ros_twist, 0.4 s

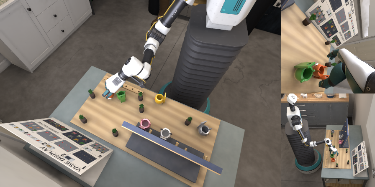R 443 -530 116, -21 -38 -90, 86 -51 2, 86, tips 15 -4 124, 24 98 126, 6 97 125, -10 40 66, -22 39 59. Base. Camera 884 -269 914, -49 -11 -86, -21 98 -1

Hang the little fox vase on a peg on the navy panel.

twist: {linear: {x: 0.004, y: -0.011, z: -0.028}, angular: {x: -0.05, y: 0.08, z: 0.14}}
gripper: {position: 0.087}
thumb: {thumb_x: 0.000, thumb_y: 0.000, thumb_z: 0.000}
index: {index_x: 0.000, index_y: 0.000, index_z: 0.000}
middle: {middle_x: 0.000, middle_y: 0.000, middle_z: 0.000}
ring: {ring_x: 0.000, ring_y: 0.000, ring_z: 0.000}
little: {little_x: 0.000, little_y: 0.000, little_z: 0.000}
cmd_vel: {linear: {x: 0.000, y: 0.000}, angular: {z: 0.000}}
